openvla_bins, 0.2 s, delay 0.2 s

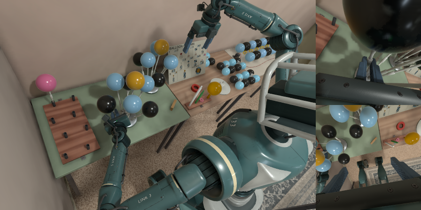R 167 -251 798, -23 58 78, 83 -30 47, 110. L -217 37 915, -32 -52 79, 90 -44 8, 10. Base. Camera 908, 23 -58 -78

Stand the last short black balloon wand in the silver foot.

128 128 128 128 128 128 255 129 131 136 128 128 128 13 128 128 128
